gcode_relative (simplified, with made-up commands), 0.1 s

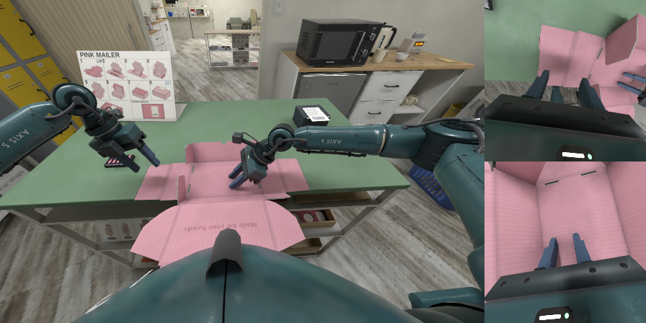R 430 0 878, -1 63 -78, 100 2 1, 30. L 456 255 943, 0 -28 -96, -1 -96 28, 60. Base. Head -4 45. Camera 108 -6 1289, 70 -5 -71, -7 -100 0

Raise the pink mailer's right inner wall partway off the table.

T2 G91 G1 X1.3 Y5.8 Z-18.2 A2.4 B0.0 C0.1 S59.9
